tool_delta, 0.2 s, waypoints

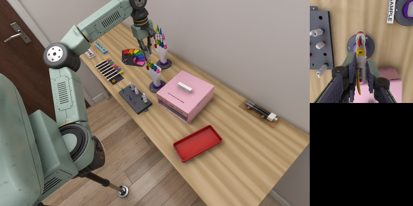R -110 482 697, 0 100 0, 79 0 62, 14. Base. Camera 1495, -12 79 60, 99 15 0

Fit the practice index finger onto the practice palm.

R501500506500500500486 B500500500
